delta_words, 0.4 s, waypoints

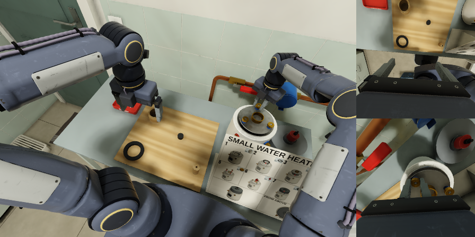R 356 606 485, 0 100 0, 60 0 -80, 23. L -112 428 318, 0 100 0, 94 0 -34, 110. Base. Head 20 56. Camera 811, 0 83 56, 100 0 0

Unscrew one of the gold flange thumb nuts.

R right 1 down 1 ccw 54 close 12 L right 0 tipaway 0 B500500500 E499500
